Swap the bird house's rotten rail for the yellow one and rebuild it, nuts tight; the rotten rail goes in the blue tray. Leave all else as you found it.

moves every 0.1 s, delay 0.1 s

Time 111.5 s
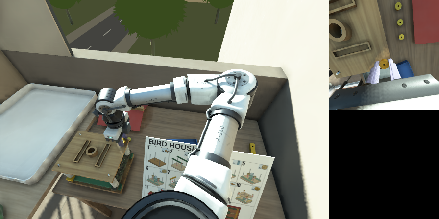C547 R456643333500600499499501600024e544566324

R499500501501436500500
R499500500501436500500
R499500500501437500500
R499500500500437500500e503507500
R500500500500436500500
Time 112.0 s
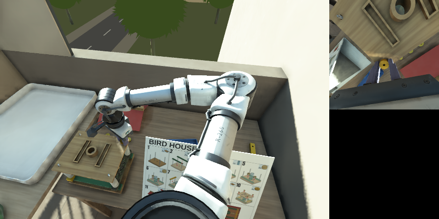C547 R456643333501600500409500542024e544568324

R500500500500436500500
R500500500500437500500
R500500500500440500510
R500500500500456500509
R500500500500479500500
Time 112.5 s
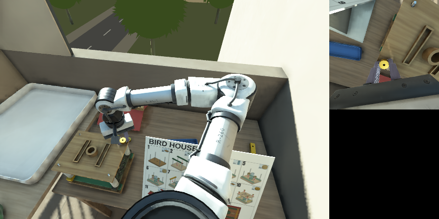C547 R456643333500600500420500440024e545569324

R500500500500514500500
R500500500500544500500
R500500500500560500500
R500500500500563500500
R500500500500563500500e501499500
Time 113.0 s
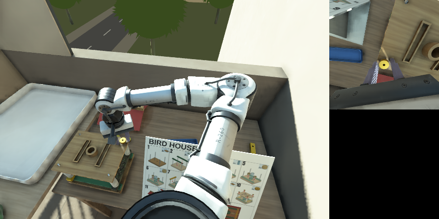C547 R456643333500600500401500487033e545568324

R500500500500564501500
R500500500500564501500
R500500500500563500500
R500500500500563500500
R500500500500563501500
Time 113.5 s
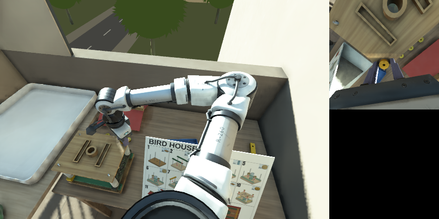C547 R456643333500600500445500584033e544566324

R500500500500563501500
R500499500500563500500
R500500500500564500500
R500500500500564501500e501498499
R500500500500563501500
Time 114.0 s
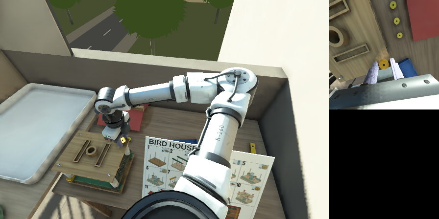C547 R456643333500600500552500586033e544564324

R500500500500563500500
R500500500500563500500
R500500500500563500500
R500500500500563501500
R499500500500563501500
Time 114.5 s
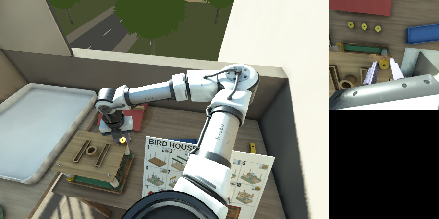C547 R456642333500600500600500491033e543561324

R500500499499563500500
R500500499499560500484e498496500
R500500500500544500500
R500500500500521500500
R500500500500486500500
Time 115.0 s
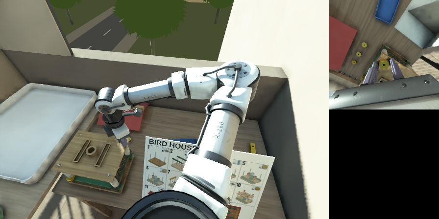C547 R456643333500600500551500414032e542558323

R500500500500456500500
R500500501500440500500
R500500501500437500500
R500500501500437500493
R500500501500437500504
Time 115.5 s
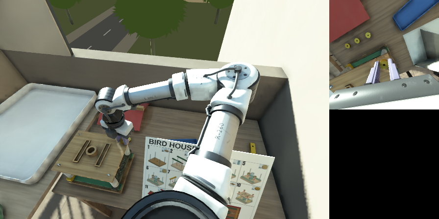C547 R456643333500600499598500480023e543561324

R500500501501437500500
R500500501501437500500
R500500501501436500500
R500500501501436500500
R500500501501437500500
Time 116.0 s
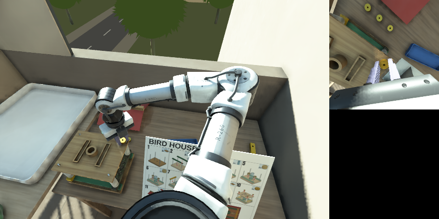C547 R456642333500600499561500579023e544564324

R500500501501437500500
R500500501501437500500e500509501
R500500501501437500500
R500500501501437500500
R500500501501436500500
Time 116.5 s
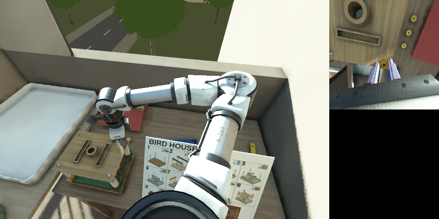C547 R456643333500600499456501590023e545567324

R500500500501436500500
R500500500501437500500
R500500500501437500500
R500500500501437500500
R500500500500436500500
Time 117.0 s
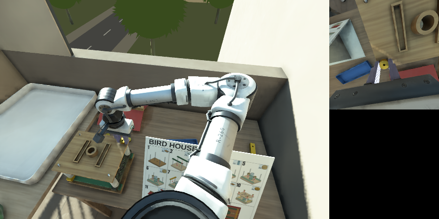C547 R456643333500600500400500499023e545569324

R500500500500440500510
R500500500500456500500
R500500500500475499500
R500500500500489500500
hold
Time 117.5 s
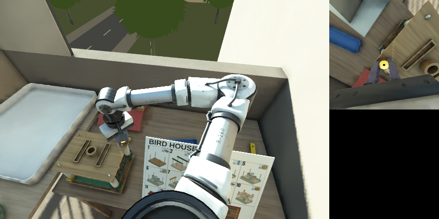C547 R456643333500600499429500430027e545569324

hold
R500500500
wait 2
R500500500500525500500e500501500
R500500500500550500500
R500500500500562500500
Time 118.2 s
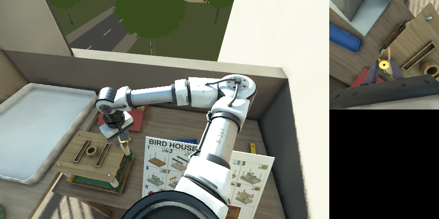C547 R456642333500600500416499446033e545569324

R500500500500563500500
R500500500500563500500
R500500500500563500500e501499500
R500500500500563500500
R500500500500564501500
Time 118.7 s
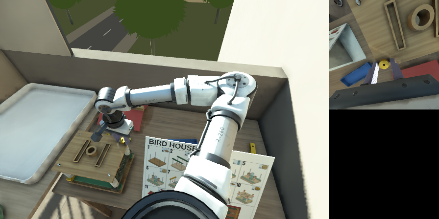C547 R456643333500600500414500551033e545568324

R500500500500564501500
R500500500500563501500
R500500500500563500500
R500500500500563500500
R500500500500563500500
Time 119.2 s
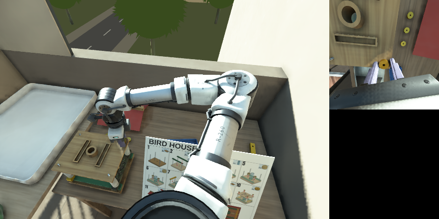C547 R456643333500600500509500600033e544565324

R500500500500563501500
R500500500500563501500
R500500500500563500500
R500500500499563500500e498497500
R499500500500564500500
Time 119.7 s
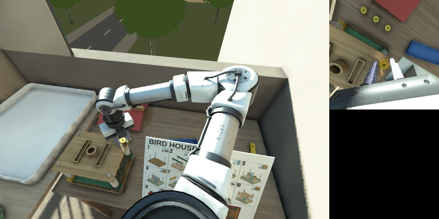C547 R456643333500600500594500535033e543562324

R499500500500564501500
R500499500500563501500
R500500500500563500500
R500500500500560500484e498495500
R500500500500544500500
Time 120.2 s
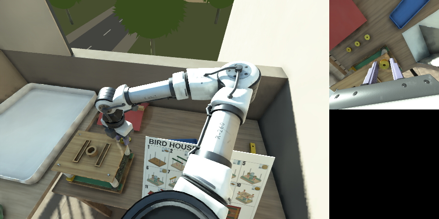C547 R456642333500600500573500431033e542559323

R500500500500521500500
R500500500500486500500
R500500500500456500500
R500500500500440500500
R500500501500437500492
